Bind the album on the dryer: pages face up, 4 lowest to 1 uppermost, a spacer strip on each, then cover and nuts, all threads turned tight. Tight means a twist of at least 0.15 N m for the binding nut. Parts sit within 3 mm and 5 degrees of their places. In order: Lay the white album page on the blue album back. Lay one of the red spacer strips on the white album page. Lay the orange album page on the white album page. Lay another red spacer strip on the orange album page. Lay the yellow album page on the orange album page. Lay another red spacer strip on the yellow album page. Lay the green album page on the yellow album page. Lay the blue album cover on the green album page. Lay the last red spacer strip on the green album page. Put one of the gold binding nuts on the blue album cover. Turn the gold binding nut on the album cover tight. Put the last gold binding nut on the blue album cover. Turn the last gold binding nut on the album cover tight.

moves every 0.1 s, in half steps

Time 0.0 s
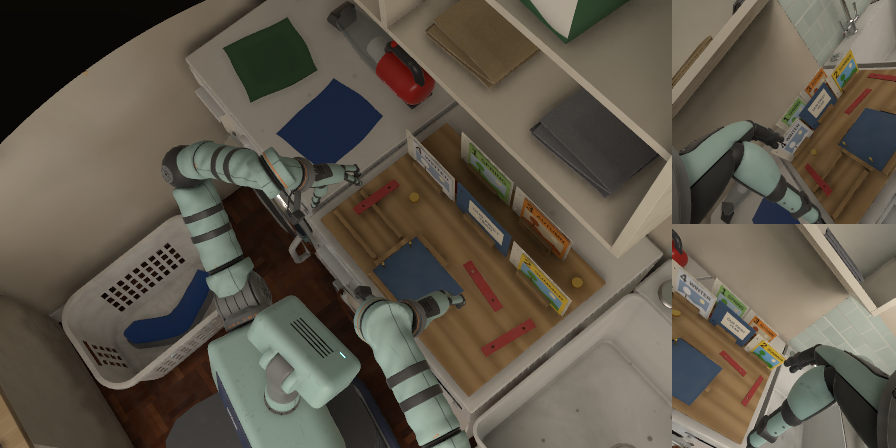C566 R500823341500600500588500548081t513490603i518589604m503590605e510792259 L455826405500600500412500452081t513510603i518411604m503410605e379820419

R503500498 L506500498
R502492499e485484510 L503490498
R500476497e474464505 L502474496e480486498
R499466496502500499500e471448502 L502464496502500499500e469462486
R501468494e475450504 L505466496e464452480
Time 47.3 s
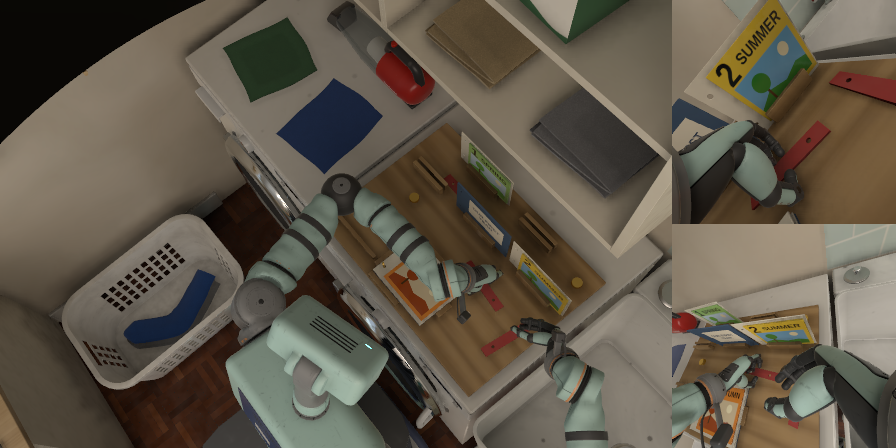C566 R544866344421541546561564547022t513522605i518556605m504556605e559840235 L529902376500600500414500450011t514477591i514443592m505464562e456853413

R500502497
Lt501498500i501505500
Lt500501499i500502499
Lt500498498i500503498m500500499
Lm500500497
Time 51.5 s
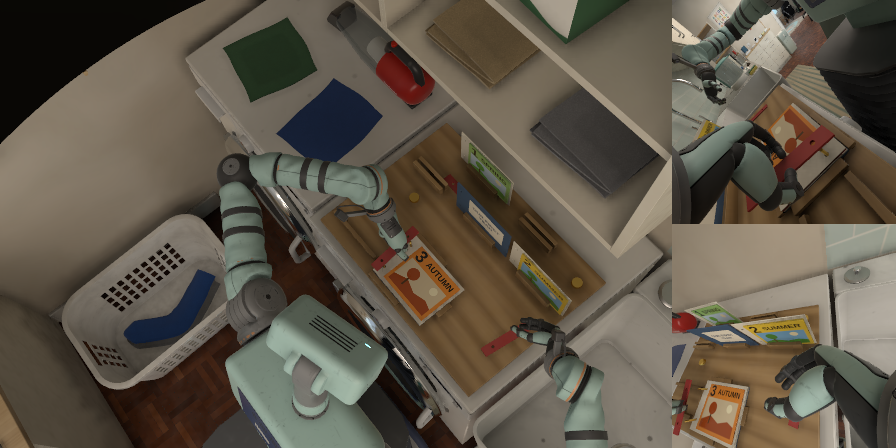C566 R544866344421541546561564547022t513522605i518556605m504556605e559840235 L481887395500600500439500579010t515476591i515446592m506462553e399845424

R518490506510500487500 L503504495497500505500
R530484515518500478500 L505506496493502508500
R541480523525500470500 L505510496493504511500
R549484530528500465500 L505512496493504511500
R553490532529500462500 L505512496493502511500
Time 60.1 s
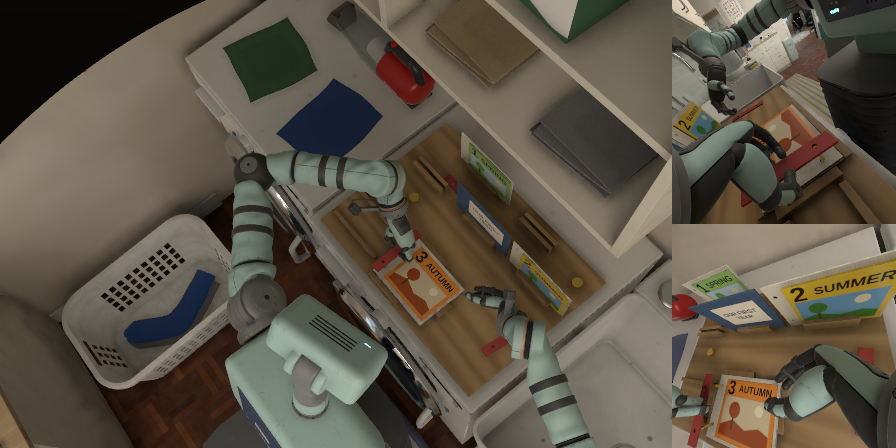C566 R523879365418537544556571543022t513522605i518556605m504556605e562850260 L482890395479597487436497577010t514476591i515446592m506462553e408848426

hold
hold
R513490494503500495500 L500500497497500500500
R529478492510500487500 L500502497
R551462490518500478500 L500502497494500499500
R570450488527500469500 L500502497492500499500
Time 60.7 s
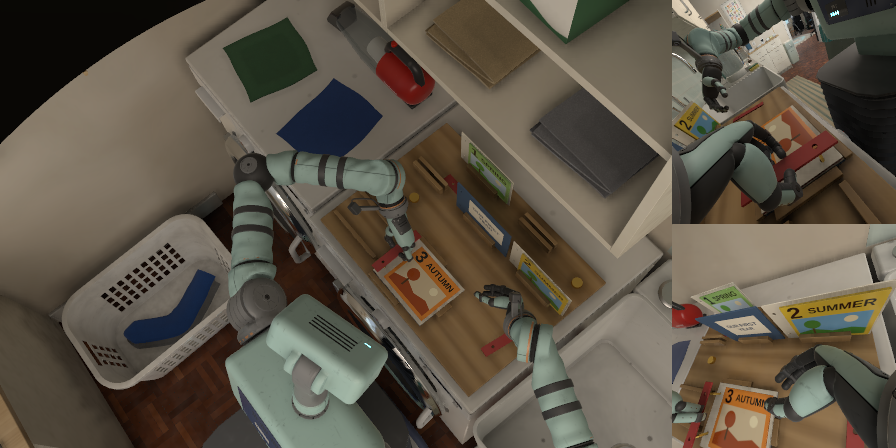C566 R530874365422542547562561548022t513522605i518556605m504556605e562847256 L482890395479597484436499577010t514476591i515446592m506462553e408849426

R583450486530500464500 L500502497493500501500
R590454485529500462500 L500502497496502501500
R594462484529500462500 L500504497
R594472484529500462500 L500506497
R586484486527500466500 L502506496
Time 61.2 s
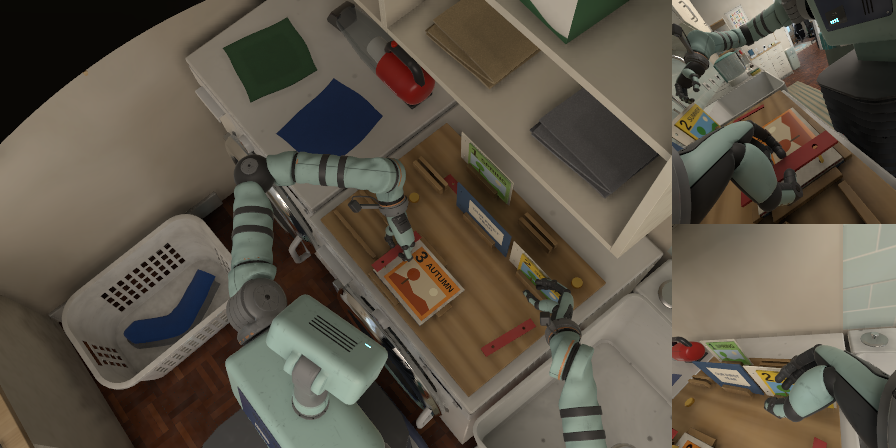C566 R555862362439552560577521560022t513522605i518556605m504556605e561844245 L482891395479596480437502578010t514476591i515446592m506462553e408850425

R571494487522500473500 L502506496
R551500490516500482500 L500508497
R532500492510500490500 L500508497
R518502494505502493500 L500506497
R509500495
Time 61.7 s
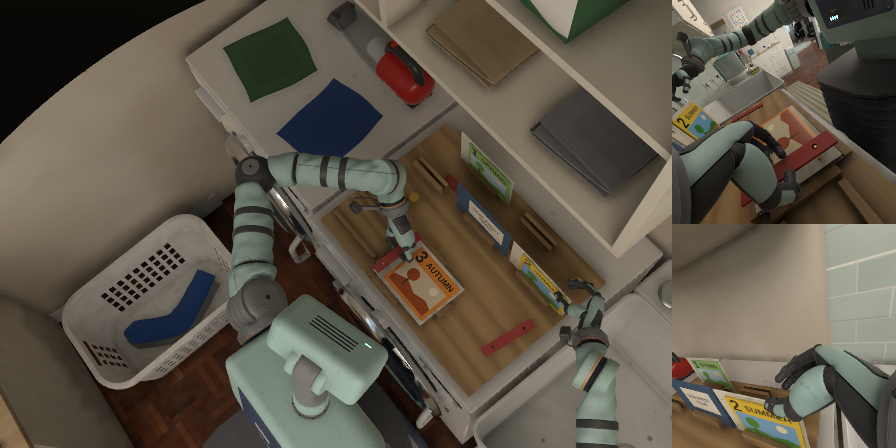C566 R567861361448553567579500561022t513522605i518556605m504556605e561847241 L482892395479596480437502578010t514476591i515446592m506462553e408851425

L499502496
hold
hold
hold
R501510494 L500504497
R501520494 L500510497
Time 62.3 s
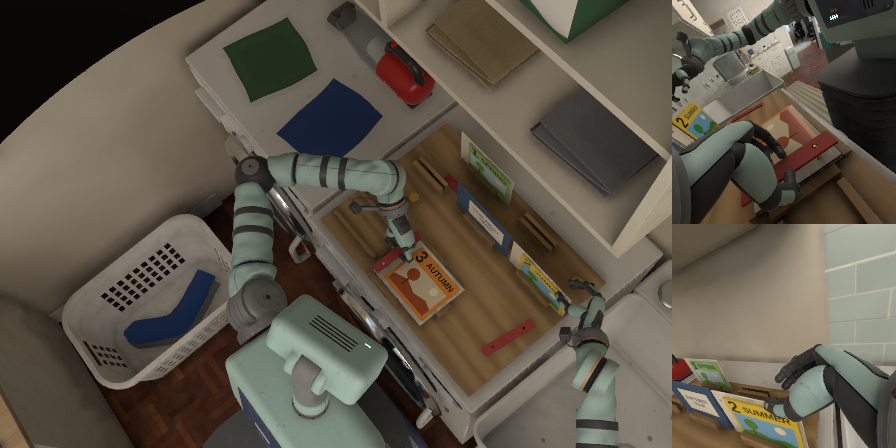C566 R568862361449553567579499561022t513522605i518556605m504556605e560848241 L482893395479596480437502578010t514476591i515446592m506462553e408851425

R503528495502498499500 L500516497500498500500
R503534495 L499520496
R502534493 L499518496t501495498
R501532494501500502500t500503500i500497500m500497500 L500512497t501496499i501505498
R502522496t500505500i500494500m500495500 Lt500499499i500502499
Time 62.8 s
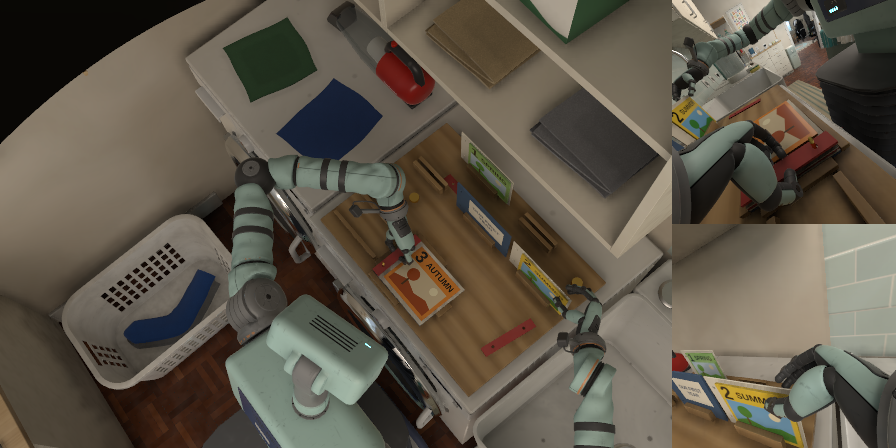C566 R568870361448553567579499562021t513523605i518556606m504556605e560852241 L481897395479596480436502577010t514476591i515446592m506462553e407853425

R502512496t500505500m500495500 Lt500501500i500499500
Rt500505500i500494500m500495500 Li500498500
Rt500505500i500494500m500495500 Lt500503500i500497500
Rt500505500i500494500m500495500 L501494494t499506500i499494500m500501503
Rt500505500i500493500m500495500 L499486496t499504500m500500505
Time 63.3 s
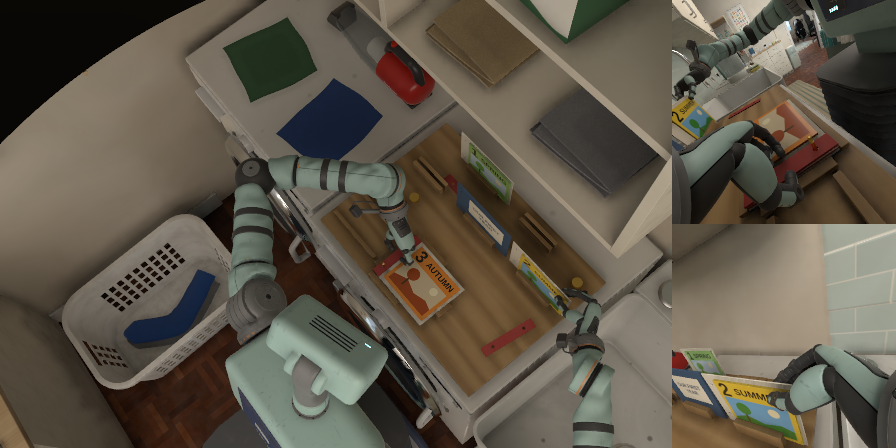C566 R568871361448553567579499562005t513530605i518547606m504548605e560852241 L481897395479596480436502577014t514480591i514443592m506463554e407853425

Rt499500500i500496500m500495500 L499472498m500500505
Rt500506498i500495498m500498499 L497458505502498499500m500500505
Rt501518493i499488495m500495497 L484460525508490494500m500501504
Rt503528487i498482491m500492495 L470468546513482490500t501500500m500501503
R502494496t504530485i498481490m501491495 L460474559516476488500m500500502e417454481
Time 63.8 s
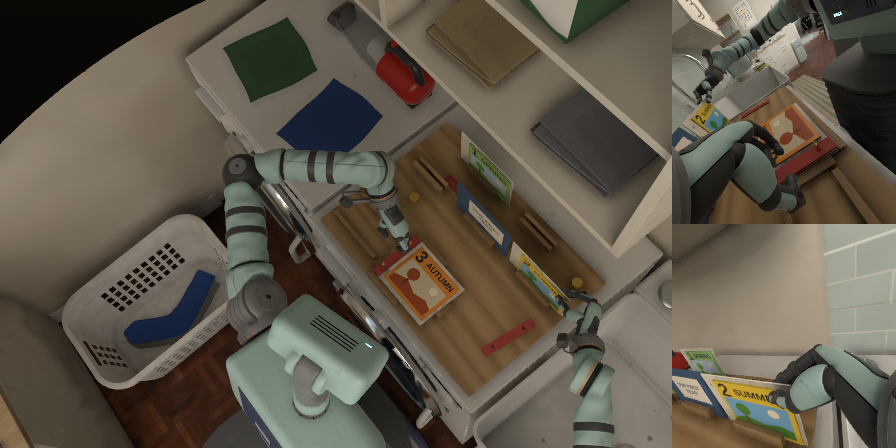C566 R568871361448553567579499562001t513532605i518544606m503545605e560852241 L478888401485598484431501572018t513482591i514440592m506464561e399846424

R503486495i498480490m501491495 L459478565519474488500e413446474
R503474495 L461480564520476487500
R501462494t504529485 L464482558519478488500
R496460495498500504500 L474488541511484491500
R493458498493500508500 L485492527508490494500
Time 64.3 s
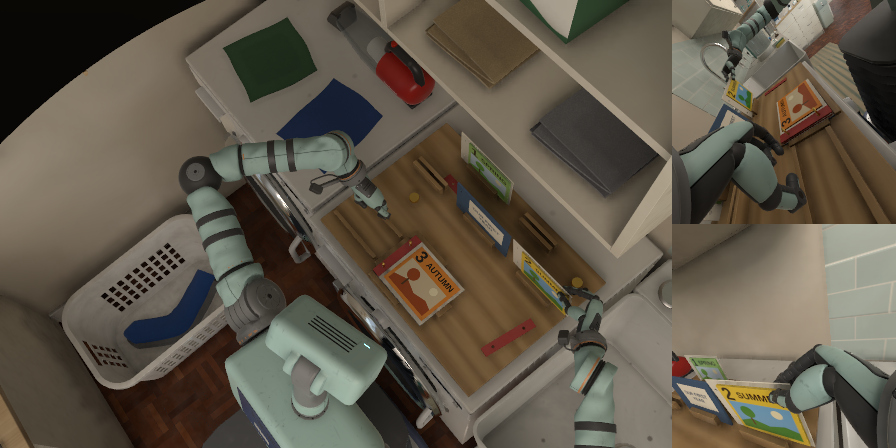C566 R567863360448553567579500561000t513532604i517544606m504545605e560849241 L468882418499600497417501556018t514482591i514440592m505463562e382833417

R486468501487500515500 L494496515506494498500
R474480503483500524500 L497498505503496500500
R464490503478500530500 L499500498500498500500
R460498504472500535500 L500500497
R457502506470500536500
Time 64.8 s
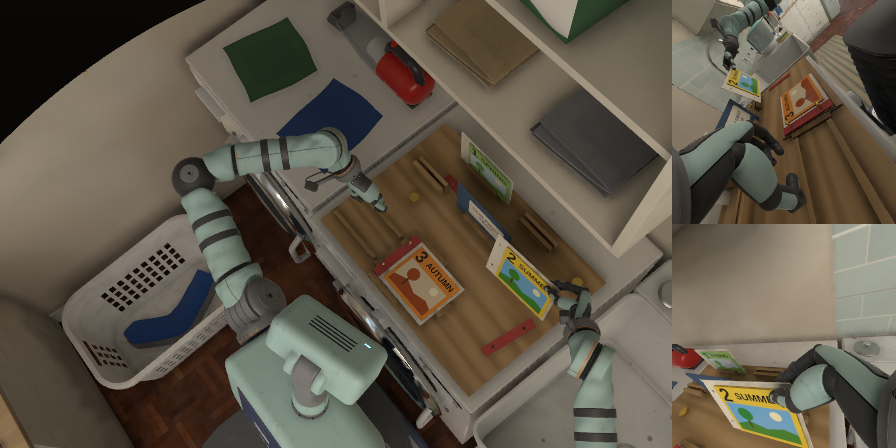C566 R559858362436551557576530558000t513532604i517545606m504545605e561843247 L467882421500600499415500553018t514482591i514440592m505463562e380831416

R457502506472500535500
R452508507470500536500
R451514508470502536500
R447522511470502536500
R446526515473500537500
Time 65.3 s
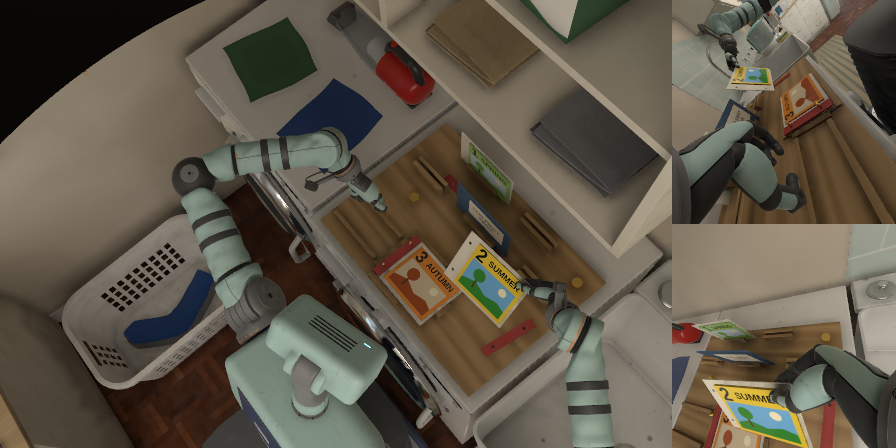C566 R545861365420540545559568543000t513532604i517545606m504545605e562840258 L467882421500600499415500553018t514482591i514440592m505463562e380831416

R441532516471500538500
R441532516470500536500
R443532514472500535500
R443534514472502535500
R447536514475502533500e488518568
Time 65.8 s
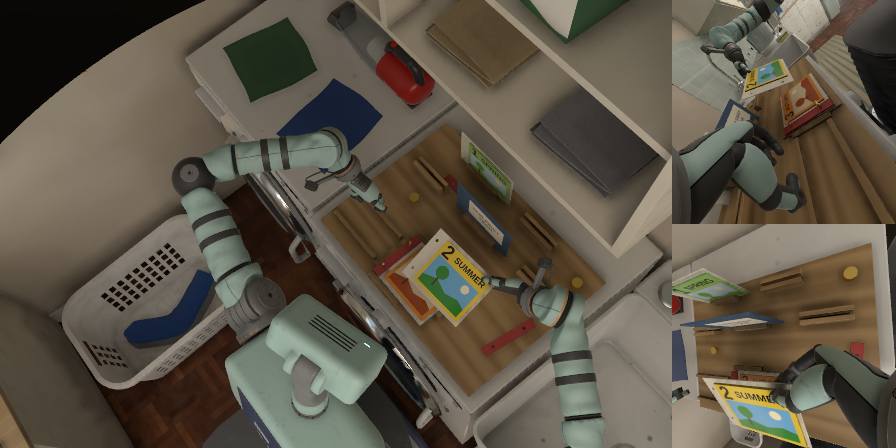C566 R528869370410522537531593520000t513532604i517545606m504545605e561845271 L467882421500600499415500553018t514482591i514440592m505463562e380831416

R451540513478500530500
R457542513480500526500
R463542511483502521500
R471536508487502515500
R478530507490500513500
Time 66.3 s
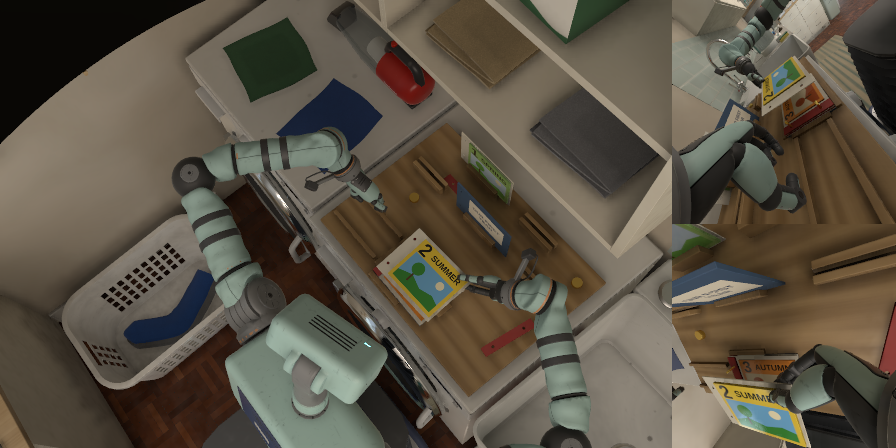C566 R517879374407508535509600502000t513532604i517545606m504545605e559853280 L467882421500600499415500553018t514482591i514440592m505463562e380831416

R482522504493500511500
R490514500495500507500
R494508499498500504500
R496506498
hold
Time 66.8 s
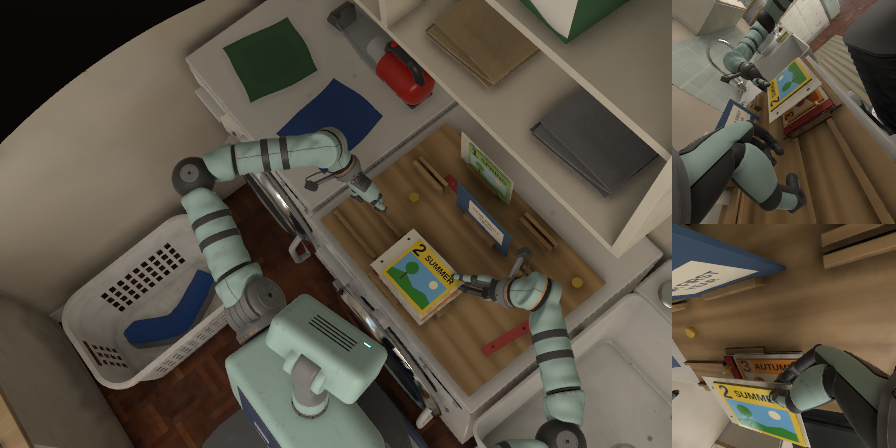C566 R514883375406504535503600497000t513532604i517545606m504545605e558856283 L467882421500600499415500553018t514482591i514440592m505463562e380831416

hold
hold
Ri499479489
hold
R499500496 L503500495
hold
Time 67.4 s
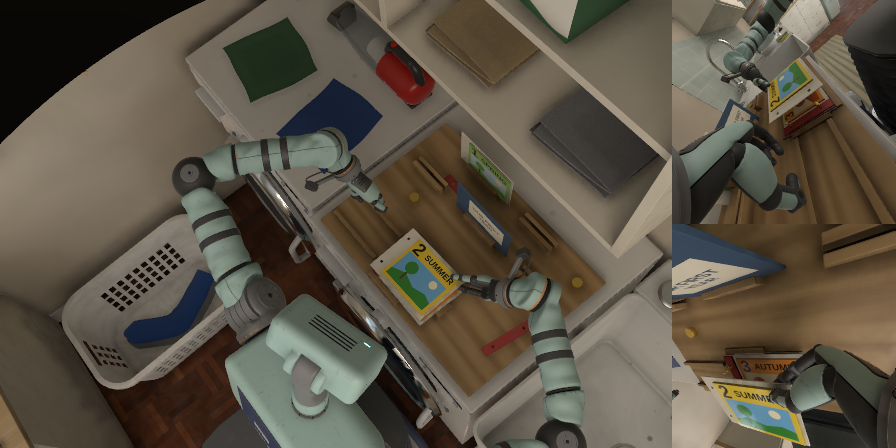C566 R514883375406504535503600497000t513532604i517544606m504545605e558856283 L467882421500600499415500553018t514482591i514440592m505463562e380831416

hold
hold
R499502496497502500500
R498506497496502498500
R499510498495502497500
R499512498493504495500
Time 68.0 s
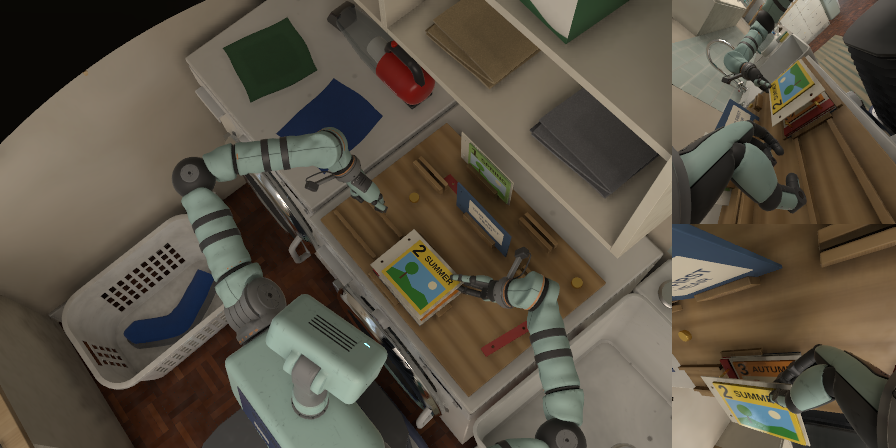C566 R514884376407507536505600494000t513532604i517544606m504545605e558855283 L467882421500600499415500553018t514482591i514440592m505463562e380831416

R499510496495504497500
R499506496498502497500
R500504497
R500504497499500498500
R499506496
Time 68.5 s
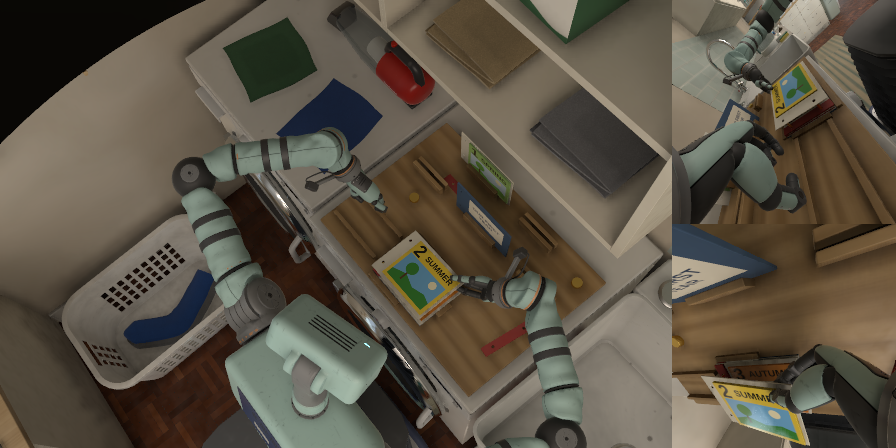C566 R514886376408510537507599491000t513532604i517544606m504545605e557855283 L467882421500600499415500553018t514482591i514440592m505463562e380831416

R498508497499500498500
R499510498496500498500
R500510497495500497500
R499510496
R498508497499500498500
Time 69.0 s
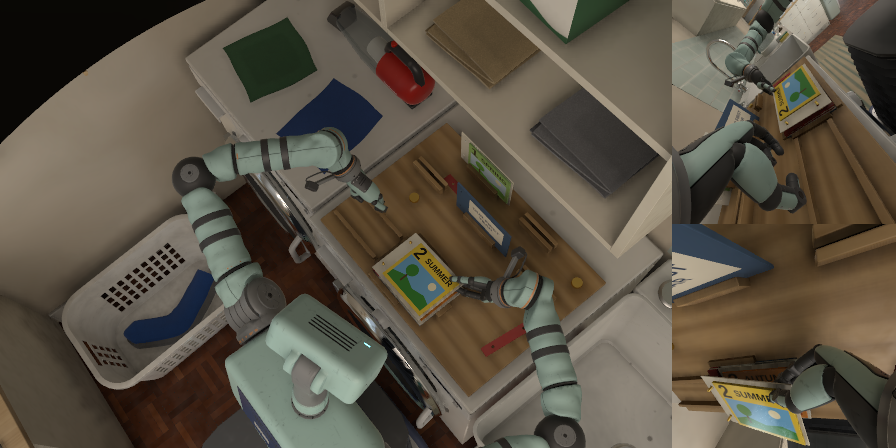C566 R513889376408513537510599488000t513532604i517544606m504545605e557854285 L467882421500600499415500553018t514482591i514440592m505463562e380831416

hold
R500500497
hold
hold
R499500496499500496500
R499500496494500489500
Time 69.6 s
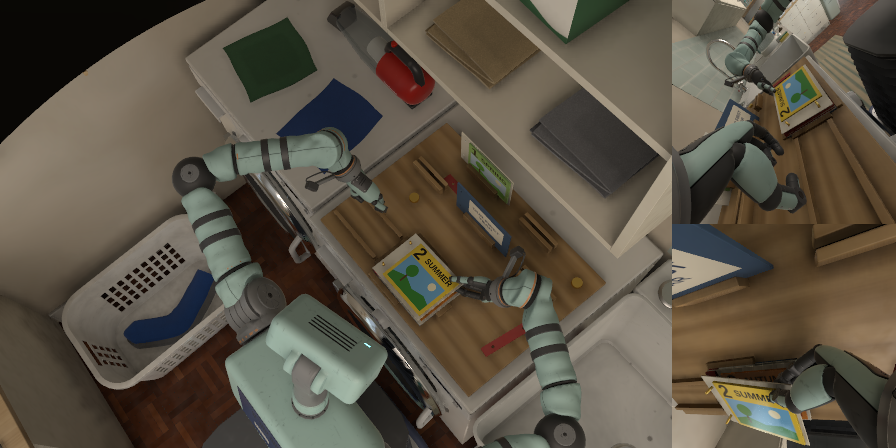C566 R513889376408517537512598486000t513532604i517544606m504545605e557854285 L467882421500600499415500553018t514482591i514440592m505463562e380831416

R500500497492500481500
R500500497490500475500t504522490i499484493m500494497
R499500496487500470500t501508498i500494498m500498499
R498500497485500468500t500499500i500501500m500501500
R499502498487500467500t500498500
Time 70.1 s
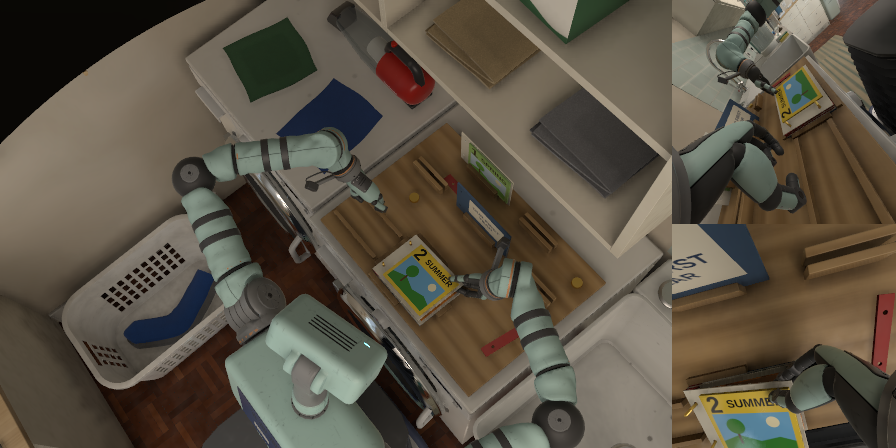C566 R513890376416543533537590476003t513531605i518547606m504547606e555843290 L467882421500600499415500553018t514482591i514440592m505463562e380831416

R499502498487500467500t500498499i500501499m500501499
R498502497488500471500t500498499i500501499m500502499
R499502496490500475500t500495500i500506499m500505500
R501502494494500482500t500491500i500510499m500509500
R503502495497500492500t500493500m500507500 L503500495
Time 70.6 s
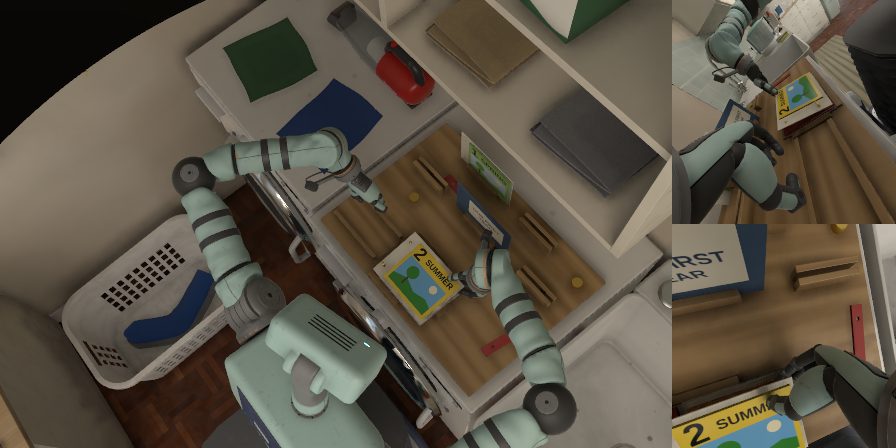C566 R514891376428564528556577468018t513524604i518554605m504554605e551834296 L467882421500600499415500553018t514482591i514440592m505463562e380831416

R509504493t500497500i500504500 L511500489
R513506490502500499500 L521502478500504500500
R515506490 L536508462502508499500
R517506489502498499500i500499500 L552510446502510499500
R520504484504496499500t500501500 L565514431500512500500
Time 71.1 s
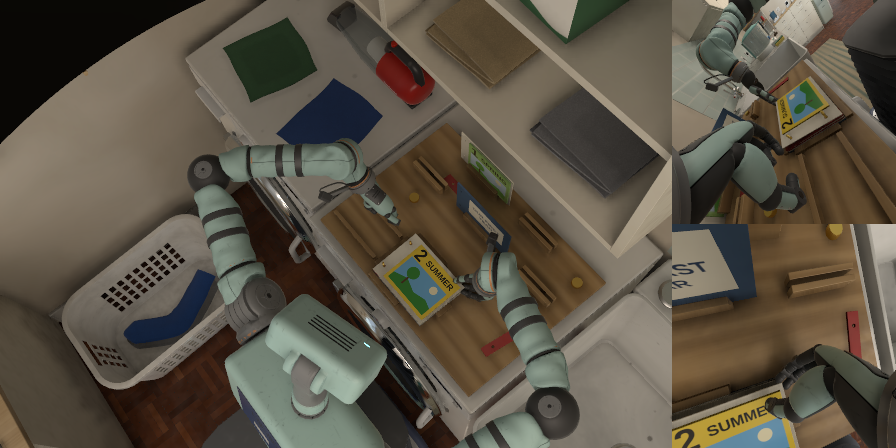C566 R518892374429564528557576469022t513522604i518556605m504557605e552834294 L476884412501600500419500558018t514482591i514440592m505463562e386836420

R526498477509496498500t500500501i500501500 L575516421500512500500
R536484462516494495500i500501500 L580516417500514500500
R548468445525490493500t500499500 L580516417500516500500e586540516
R558456431529486492500 L580516414500516500500
R563448425534484491500 L580516414500514500500
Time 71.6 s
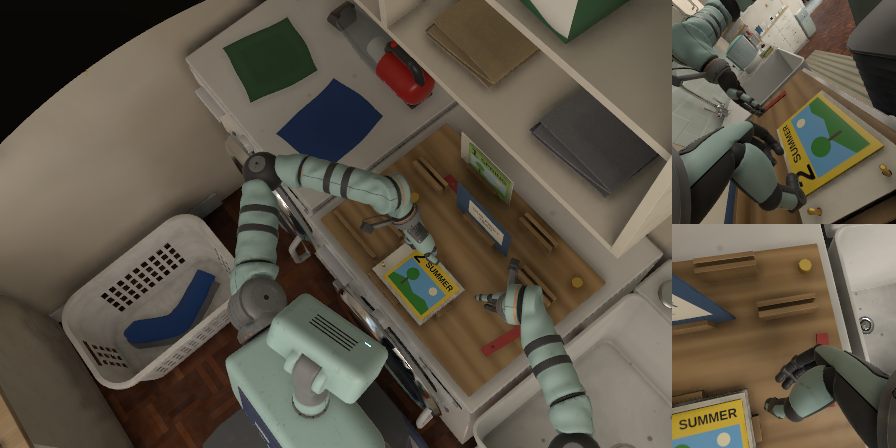C566 R531884362430562535563577491022t513522605i518557605m504557605e559832275 L498888390499600500428499569018t514482591i514440592m505463562e413848426

R565446424535484490500 L578516418499514498500
R565448424535484490500 L578516418500514497500
R563448425535484493500 L578516418500514497500
R564448427535484493500 L578518418499514498500
R566448425534484491500 L578518418499514498500
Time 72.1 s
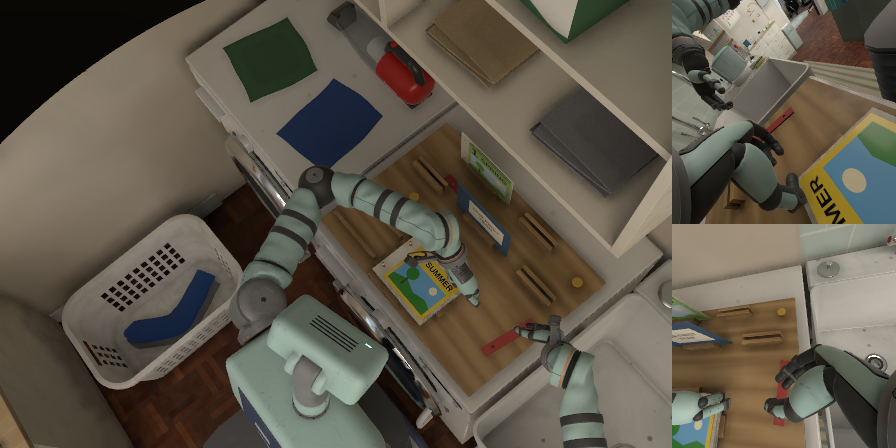C566 R548869342429555545569568526023t513522604i518557605m504557605e559830241 L520893368499600500438500578018t514482591i514440592m505463562e443855420

R565448424535484490500 L577516419500514497500
R562450426535484490500 L575516424500514497500
R557456433532486492500 L570516430499512498500
R544466450525488496500 L558514441499510498500
R530478467515492496500 L545510457499508498500
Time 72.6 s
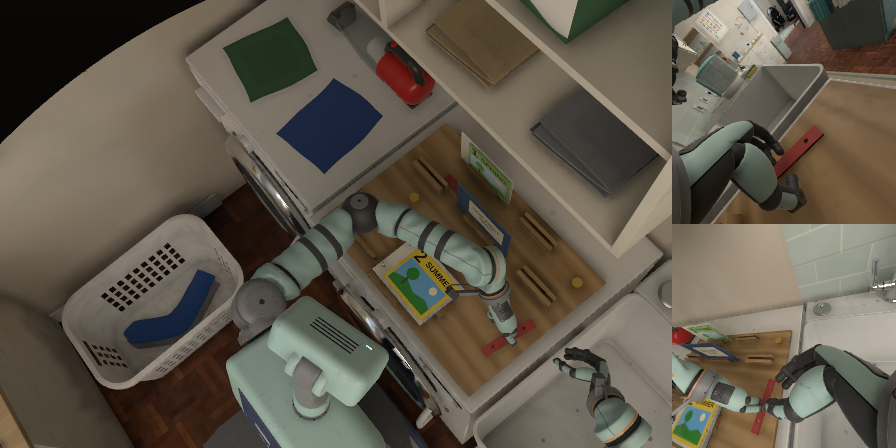C566 R563857325427546551569551551023t513522604i518557605m504557605e550830221 L538896349500600500448499585018t514482591i514440592m505463562e465859404

R514492482506496498500 L530508474
R502500493503498500500 L516504485500502497500
L508502491
L505502493
L502502496500500500500
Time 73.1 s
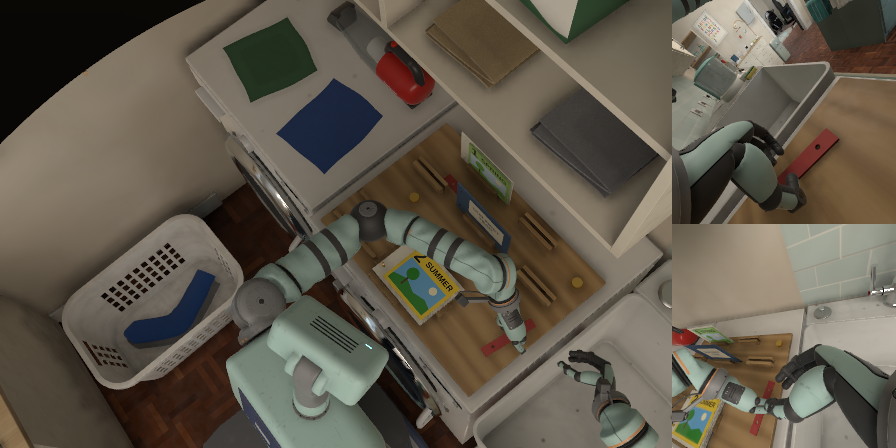C566 R564856325427546551568550553023t513522604i518557605m504557605e550830219 L541897346501600500450500586018t514482591i514440592m505463562e470860399

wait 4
L499500498
hold
hold
L500502497
hold
L500502497
